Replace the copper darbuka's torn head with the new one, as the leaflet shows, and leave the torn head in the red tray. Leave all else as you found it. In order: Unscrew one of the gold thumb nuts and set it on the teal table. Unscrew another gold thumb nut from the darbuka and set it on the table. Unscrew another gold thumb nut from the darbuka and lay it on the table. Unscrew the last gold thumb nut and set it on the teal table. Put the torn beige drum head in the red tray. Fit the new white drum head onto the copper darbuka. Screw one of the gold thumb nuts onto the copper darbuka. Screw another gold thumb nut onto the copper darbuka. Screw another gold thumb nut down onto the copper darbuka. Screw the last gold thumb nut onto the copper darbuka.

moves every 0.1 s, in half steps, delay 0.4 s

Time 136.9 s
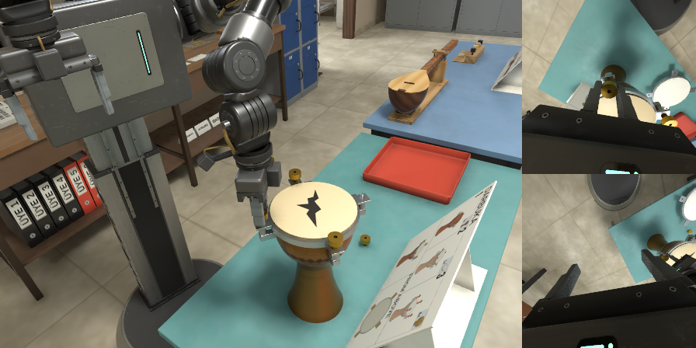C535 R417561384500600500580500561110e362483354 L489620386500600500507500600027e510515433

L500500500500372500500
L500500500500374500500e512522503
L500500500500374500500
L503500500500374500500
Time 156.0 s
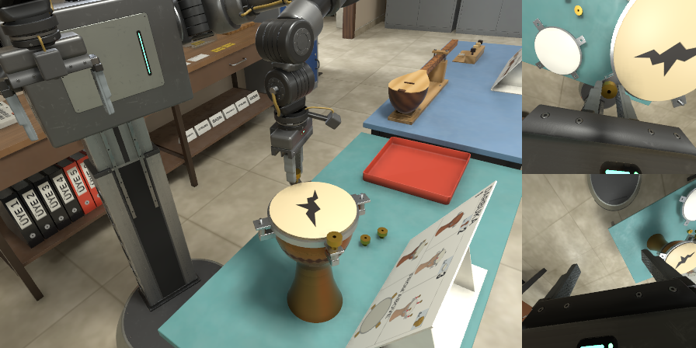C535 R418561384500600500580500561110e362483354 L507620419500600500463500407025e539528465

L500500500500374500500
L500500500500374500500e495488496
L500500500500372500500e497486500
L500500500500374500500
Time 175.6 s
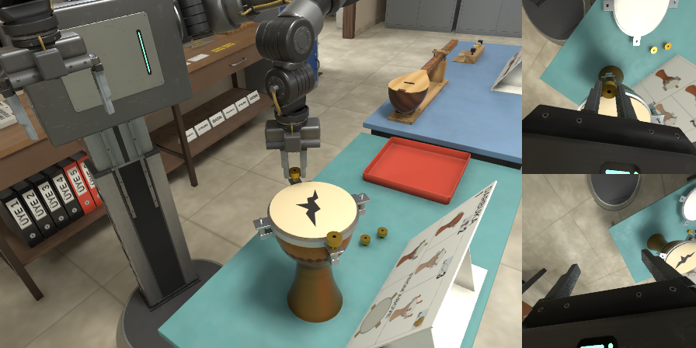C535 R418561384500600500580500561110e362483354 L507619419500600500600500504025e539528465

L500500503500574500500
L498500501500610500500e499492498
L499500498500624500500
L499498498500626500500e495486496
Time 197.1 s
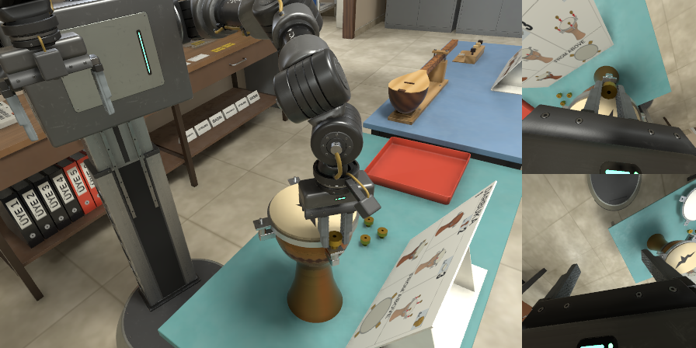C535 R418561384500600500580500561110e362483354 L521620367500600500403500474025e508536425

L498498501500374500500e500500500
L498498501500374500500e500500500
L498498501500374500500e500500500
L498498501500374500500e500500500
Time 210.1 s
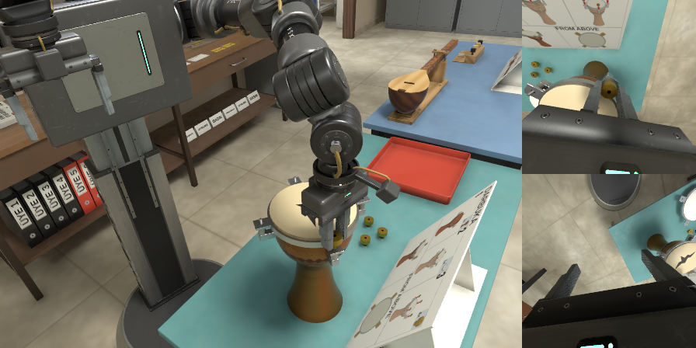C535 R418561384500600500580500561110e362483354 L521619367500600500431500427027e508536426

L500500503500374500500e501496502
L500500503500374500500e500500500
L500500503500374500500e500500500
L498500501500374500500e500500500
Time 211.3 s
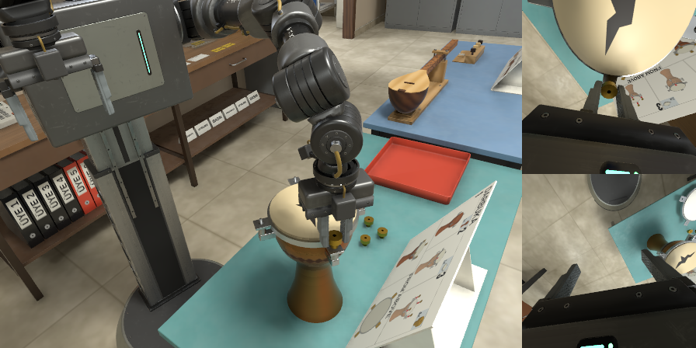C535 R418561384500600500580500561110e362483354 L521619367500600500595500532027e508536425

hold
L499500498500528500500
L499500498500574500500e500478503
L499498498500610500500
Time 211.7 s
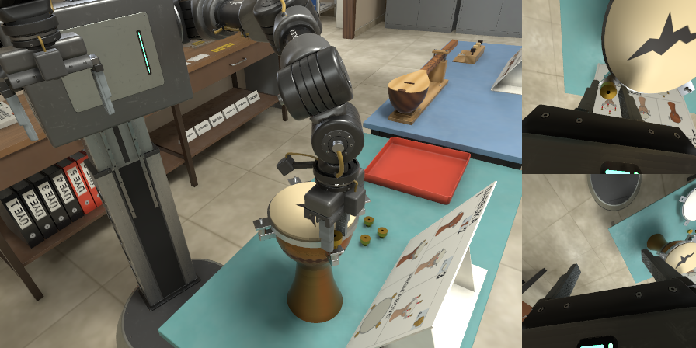C535 R418561384500600500580500561110e362483354 L521619367500600500563500578037e508538425

L498498501500624500500
L498498501500626500500
L501500502500626500500e500486503
L501500502500626500500e501494502
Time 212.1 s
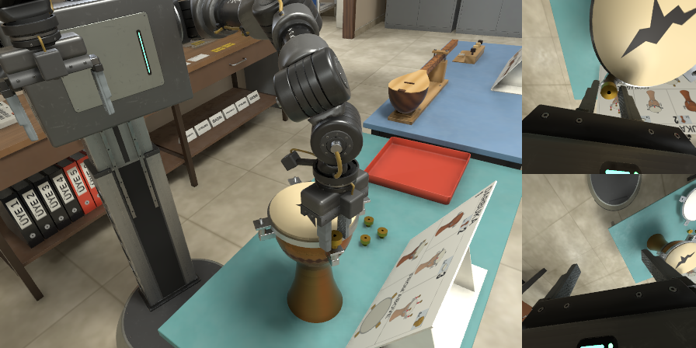C535 R418561384500600500580500561110e362483354 L521620367500600500578500562035e508536425

L500500500500626500500e501498502
L502498499500626500500e500500500
L500500500500626500500e500500500
L500500500500626500500e500498500
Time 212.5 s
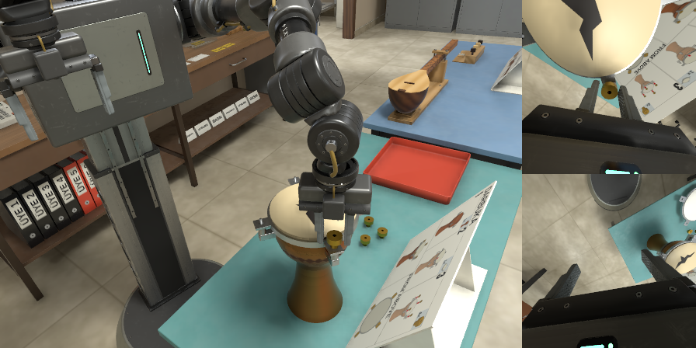C535 R418561384500600500580500561110e362483354 L521619367500600500595500469035e508532426

L500500500500626500500e501498502
L500498500499626498500e500500500
L500498500499626498500e500498500
L500500500500626500500e500500500
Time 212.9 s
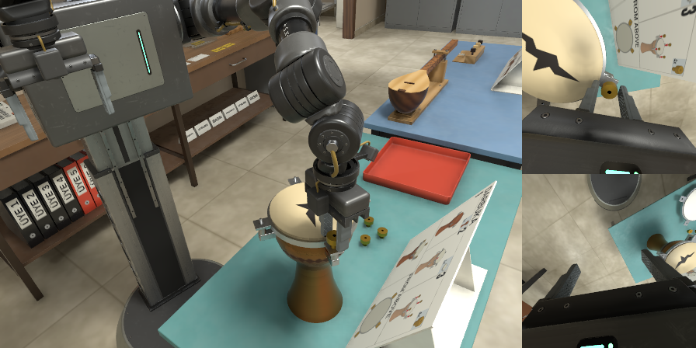C535 R418561384500600500580500561110e362483354 L521619367500600500536500407035e508531426

L500500500500626500500e499502498
L498502501500626500500e499502498
L500500500500626500500e500500500
L500498500500626500500e499502498
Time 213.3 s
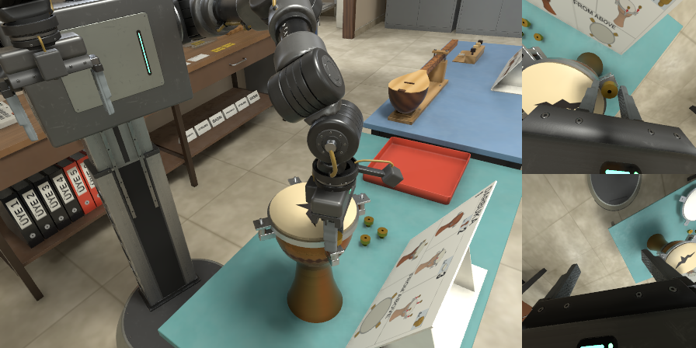C535 R418561384500600500580500561110e362483354 L521619367500600500451500413035e508531426

L501500502500626500500e500500500
L500500500500628500500e500500500
L500500500500626500500e500500500
L500500500500626500500e500502500
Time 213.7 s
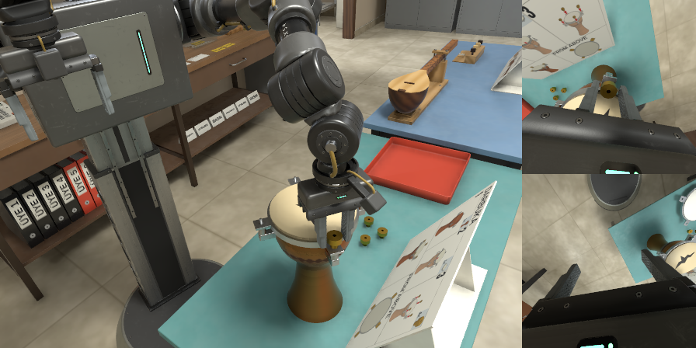C535 R418561384500600500580500561110e362483354 L521619367500600500404500472035e508531426

L500500500500626500500
L500498500500600500500
L498498501500552500500
hold
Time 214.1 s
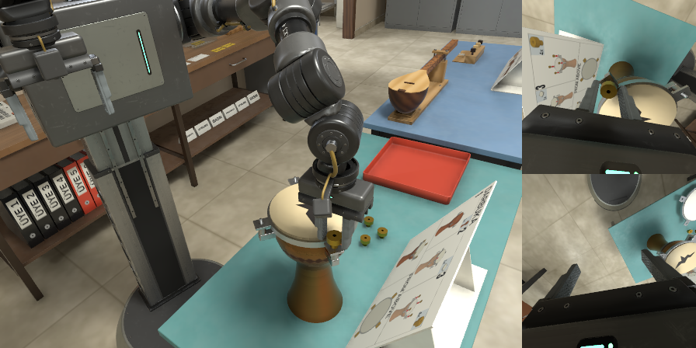C535 R418561384500600500580500561110e362483354 L521619367500600500424500565035e508531426

hold
hold
L502500499500500500486
hold
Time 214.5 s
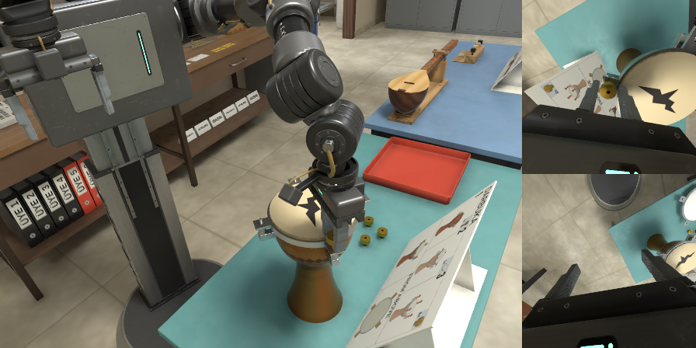C535 R418561384500600500580500561110e362483354 L521619367500600500470500596035e507529426

hold
hold
hold
hold
L498500501500472500495
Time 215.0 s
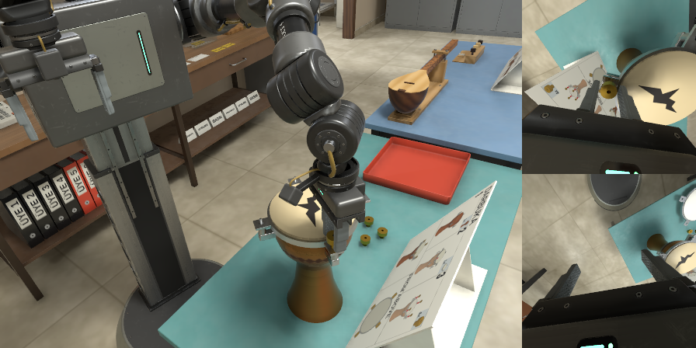C535 R418561384500600500580500561110e362483354 L521619367500600500471500596027e507529426

L498500501500426500500
L500500503500390500500
L500500503500376500500
L500500503500372500500
L500500503500372500500
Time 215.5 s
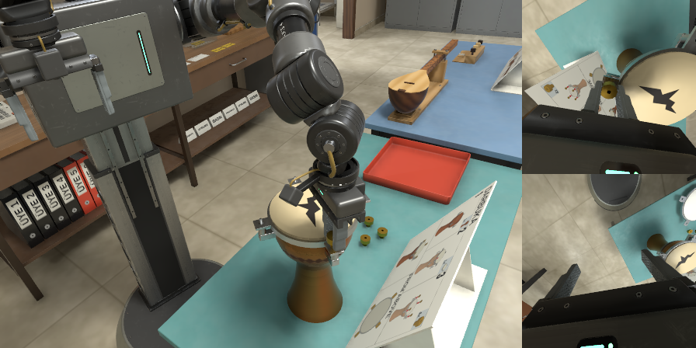C535 R418561384500600500580500561110e362483354 L521619367500600500465500594025e507529426

L500500503500374500500e503508500
L498500501500376500500e500498500
L498500501500374500500e500498500
L498500501500374500500e500500500
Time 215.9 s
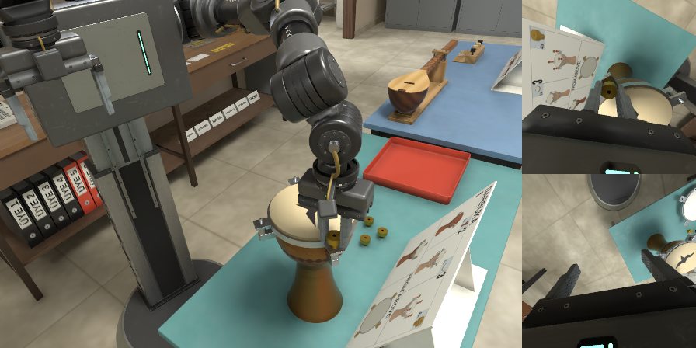C535 R418561384500600500580500561110e362483354 L521619367500600500408500539025e508534426

L500500503500372500500e500502500
L500500503500376500500e500502500
L500500503500376500500e501496502
L500500503500374500500e501494502
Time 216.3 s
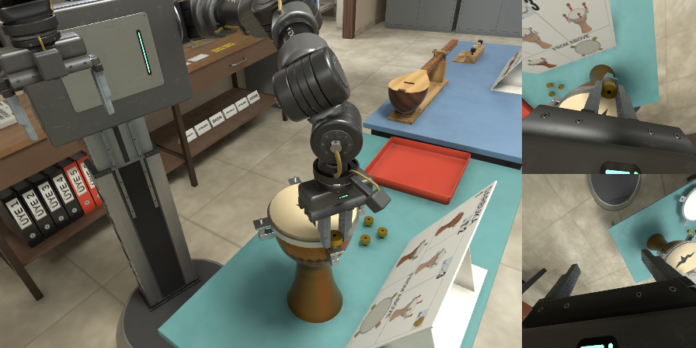C535 R418561384500600500580500561110e362483354 L521619367500600500411500454025e508536425

L500500503500374500500e500500500
L498500501500374500500e500500500
L498500501500372500500e500500500
L498500501500372500500e500500500
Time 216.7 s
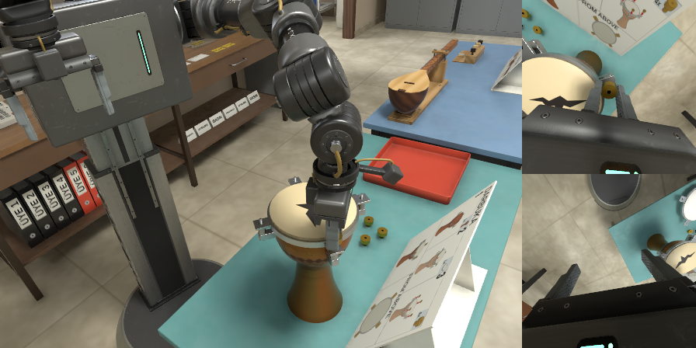C535 R418561384500600500580500561110e362483354 L521619367500600500479500402025e508536426

L500500503500374500500e504504502
L500500503500374500500e500500500
L500500503500374500500e500500500
L498500501500372500500e500500500
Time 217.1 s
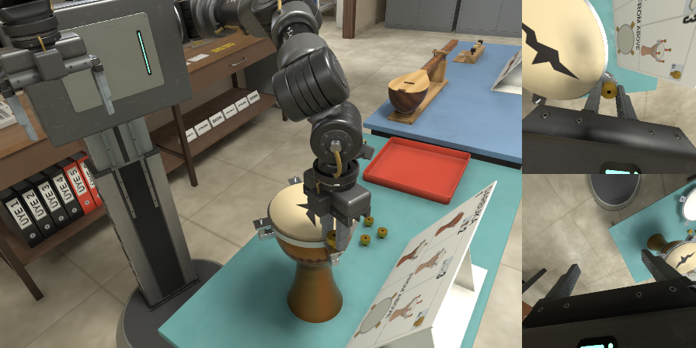C535 R418561384500600500580500561110e362483354 L521619367500600500563500422025e508535425

L498500501500374500500e500500500
L498500501500374500500
L498498501500402500500
L500498503500448500500e500502500
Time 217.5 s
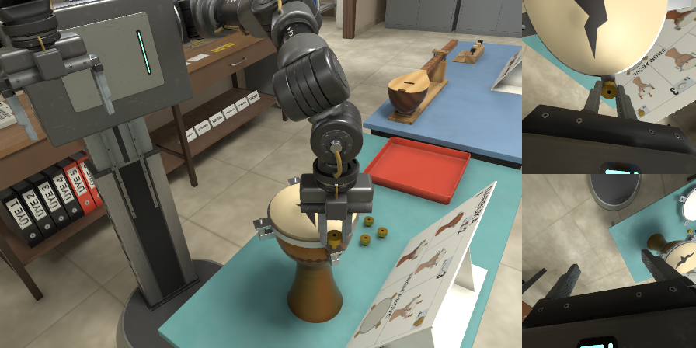C535 R418561384500600500580500561110e362483354 L521619367500600500600500499025e508536425

L501496502
L498492501
L498488501500500500500
L501486502
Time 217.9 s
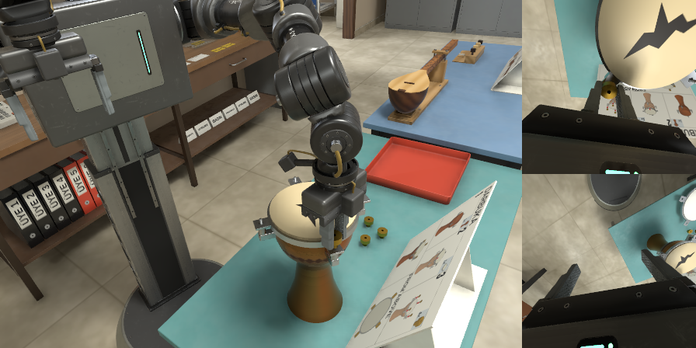C535 R418561384500600500580500561110e362483354 L521619367500600500568500573025e508537425

L501488502
hold
hold
hold
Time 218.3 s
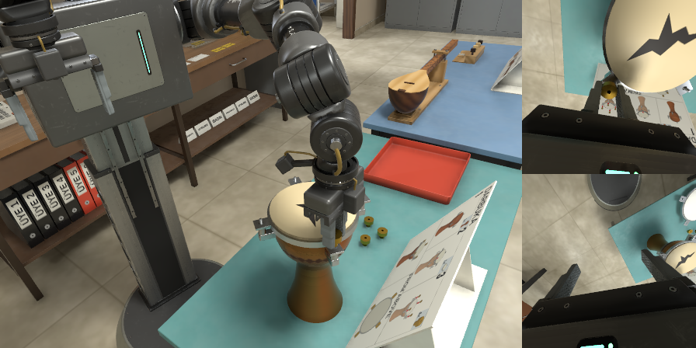C535 R418561384500600500580500561110e362483354 L521618367500600500563500578025e508536426

L500478500
L496456501500506500500e499458508
L480446510500528500500
L462456526500554500500
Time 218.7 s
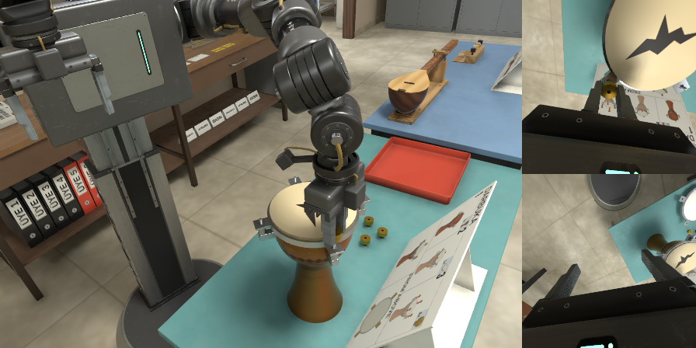C535 R418561384500600500580500561110e362483354 L521617367500600500563500578025e508535426

L446472535500578500500
L440488539501592502500
L434498541501600502500e519464529
L432500543501602502500e513466525
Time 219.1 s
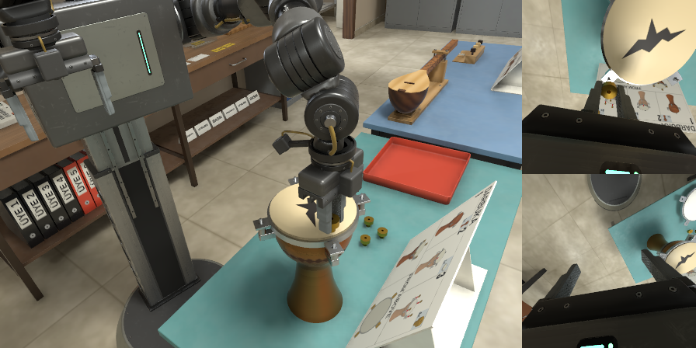C535 R418561384500600500580500561110e362483354 L520610367500600500569500573025e508528427

L429500542500604500500e507468520
L429500542501604502500e503476515
L430500544501604502500
L432498543501602502500
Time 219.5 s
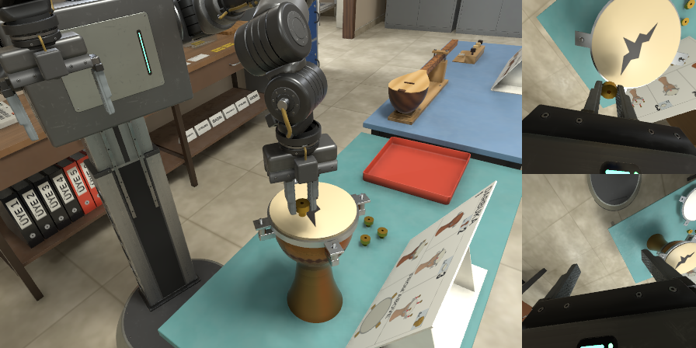C535 R418561384500600500580500561110e362483354 L506607376500600500599500512025e514520434

L432498543500602500500
L430500544500604500500
L429500542500604500500e479474495
L429500542500604500500e474474492
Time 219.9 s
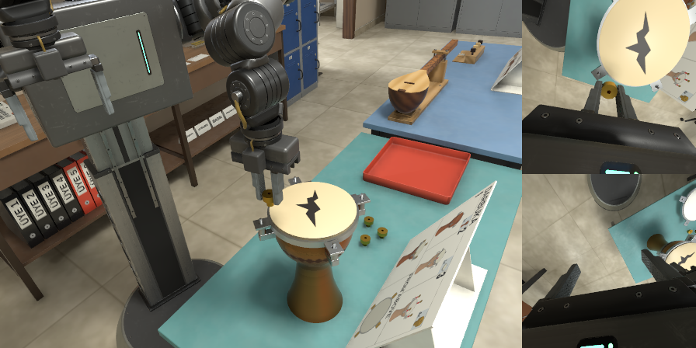C535 R418561384500600500580500561110e362483354 L492607385500600500582500442025e515515437

L432504543502602499500e472476489
L432514543503602500500e473488483
L432540543501602502500e470508473
L437568539501596502500
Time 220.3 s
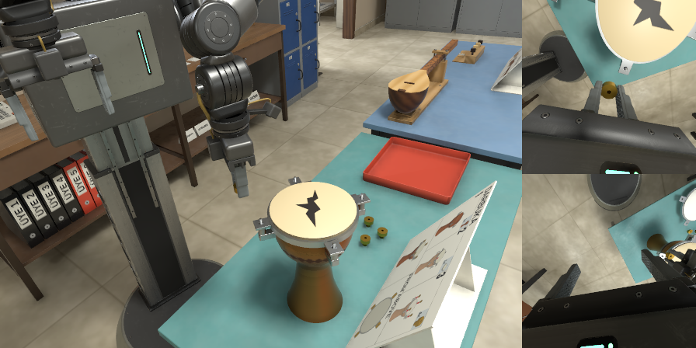C535 R418561384500600500580500561110e362483354 L478607393500600500522499402025e512510438

L449600532500578500500
L464620522500554500500
L479634513500530500500
L492634506498514501500e491612464
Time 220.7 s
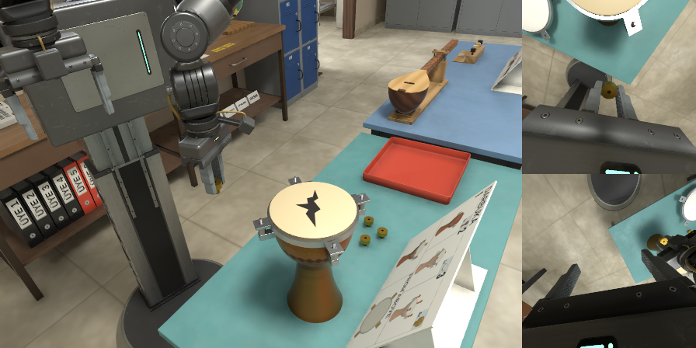C535 R418561384500600500580500561110e362483354 L466610401500600500460500408025e506507434

L497634502e494620475
Re503500500 L501634502e506638491
L501636502e511648504
L503636500e509656518
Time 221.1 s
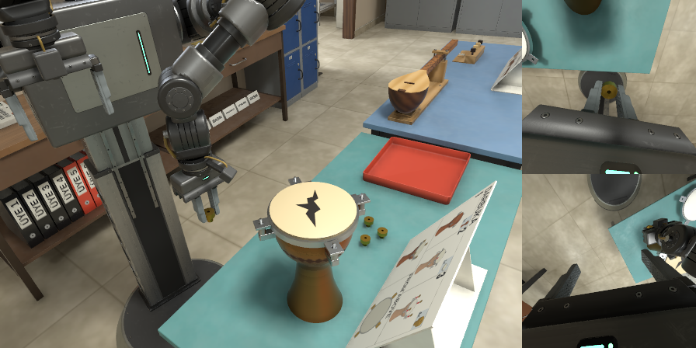C535 R417561384500600500580500561110e362483354 L458637406500600501425501434025e502525424

L502626499e498634521
L503614500e496620528
L503588500e493590525
L503562500
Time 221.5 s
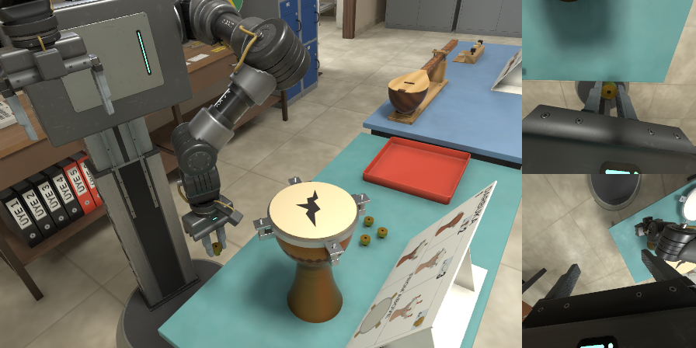C535 R418561384500600500580500561110e362483354 L457665406500600501424500435025e502552421

L502540499
L500530500e496532511
L500516500
L502506499
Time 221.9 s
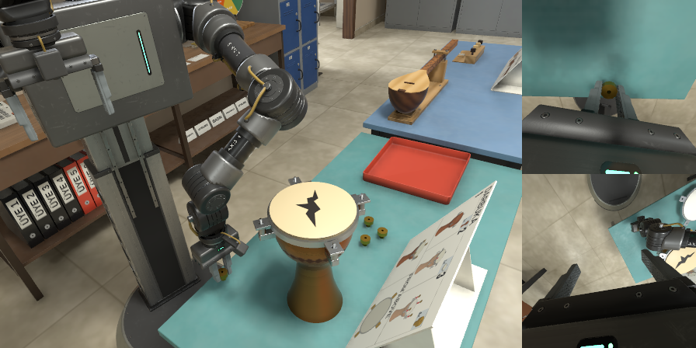C535 R418561384500600500580500561110e362483354 L458686406500600500424500435025e501576426

hold
hold
hold
L498500501500500500519
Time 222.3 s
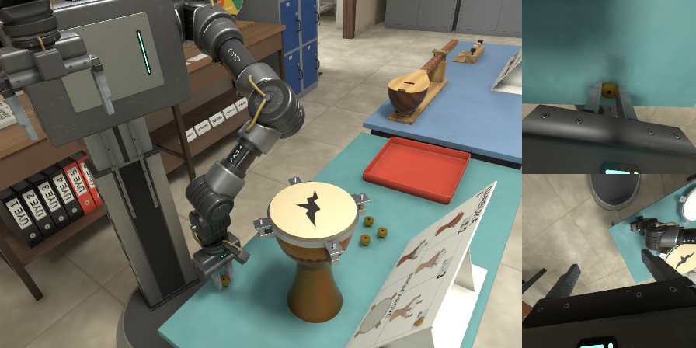C535 R418561384500600500580500561110e362483354 L458691406500600500425500434025e500583428

hold
hold
hold
L500488500
L500468500
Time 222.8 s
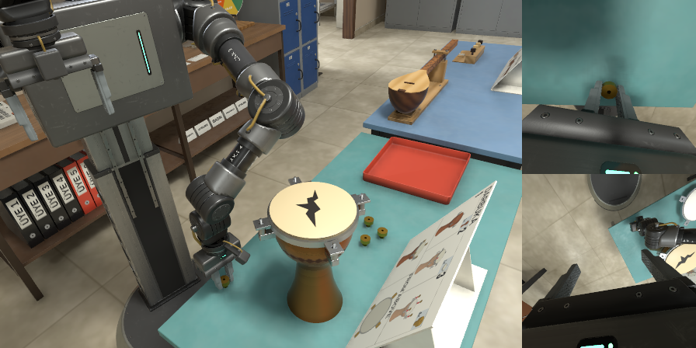C535 R418561384500600500580500561110e362483354 L458691406500600500425500434032e500583428

L502438499
L502408499
L500388500
L498376501
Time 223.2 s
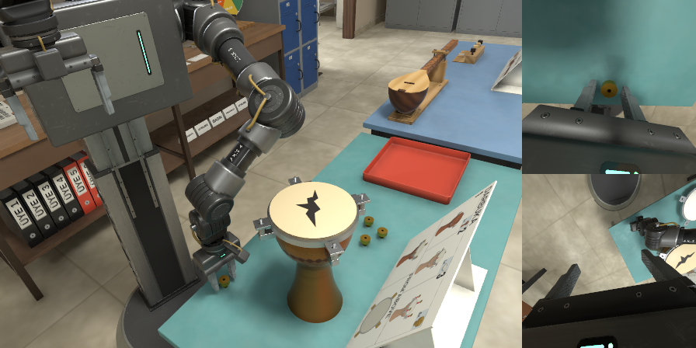C535 R418561384500600500580500561110e362483354 L457691406500600500425500434044e500582428

L500372500e516400488
L500368500e514394492
L500366500e511390494
L501368502
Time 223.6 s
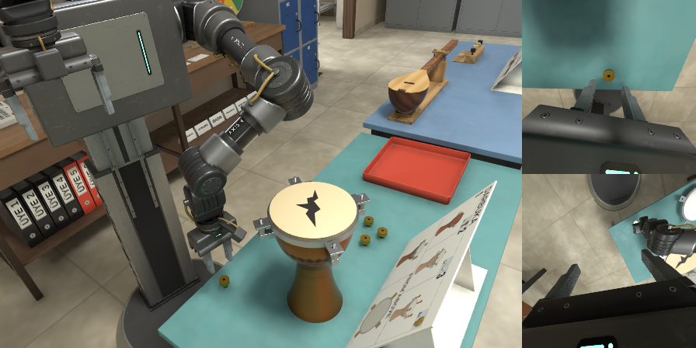C535 R418561384500600500580500561110e362483354 L458671406500600499425499434044e505571426

L510372500503496500500
L523370498503492500500e515376527
L545380497502484499500e521374542
L565392494500474500500e535396558
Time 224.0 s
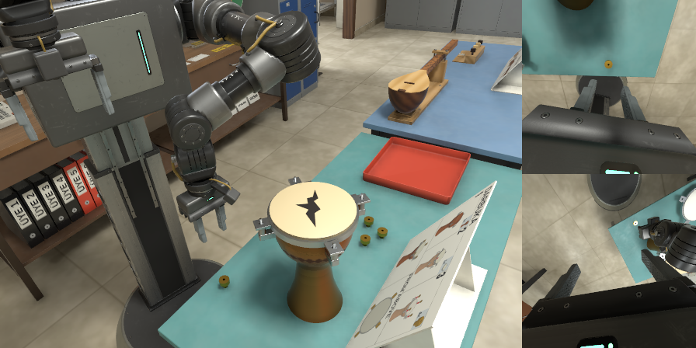C535 R418561384500600500580500561110e362483354 L458647406500600499425499434044e508550425

L590412494501464502500e555432574
L610434491501458502500e560456578
L623462491501454502500
L629480490502452499500
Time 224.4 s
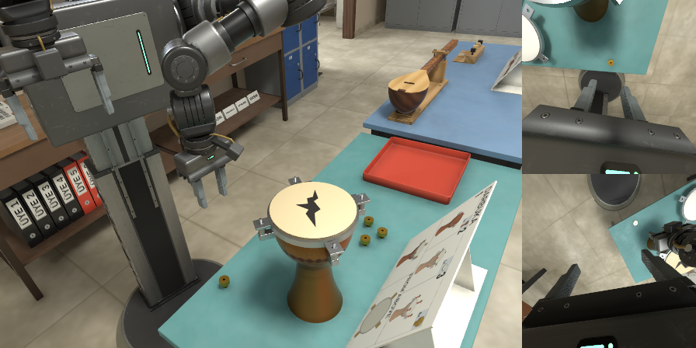C535 R417561384500600500580500561110e362483354 L464619406501600500430500429044e511527430

L630492491502450499500e538486559
L629496490499450498500e527484550
L629498490499450498500
L632500490500448500500
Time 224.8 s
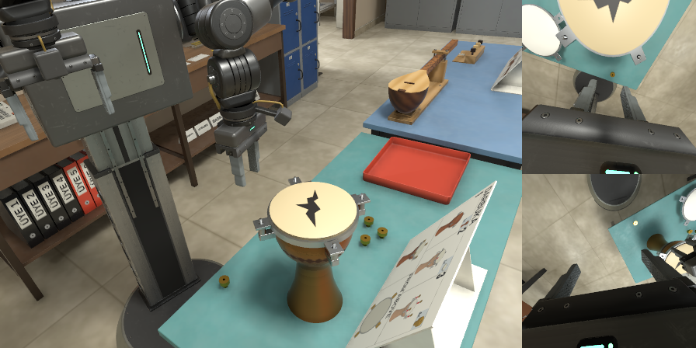C535 R418561384500600500580500561110e362483354 L486607404499600500455500411044e523516445

L630500491500450500500
L627502491500452497500
L607510491500460497500
L578526495500470497500
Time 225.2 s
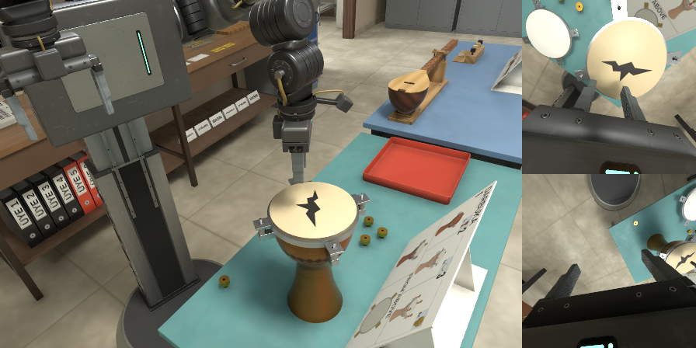C535 R417561384500600500580500561110e362483354 L512607402499600500488500401044e530515456

L545538497499482498500
L519546499
L504536499
hold
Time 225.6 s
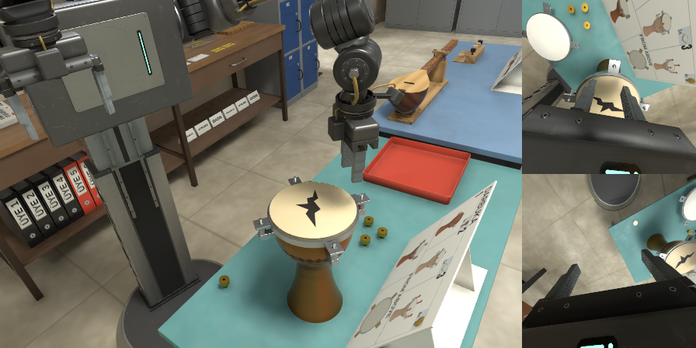C535 R418561384500600500580500561110e362483354 L536608400499600500520501402044e533519458

L497504500
hold
hold
L499512498
